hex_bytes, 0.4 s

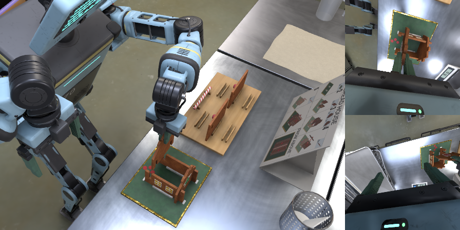R -211 619 402, 1 100 0, 52 0 86, 110. L 29 836 602, -1 100 1, 86 1 -51, 7. Base. Camera 1045, 5 77 64, 100 -7 0

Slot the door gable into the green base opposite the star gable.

80080080080080080000077C7CA8E3800800800EE8800800800
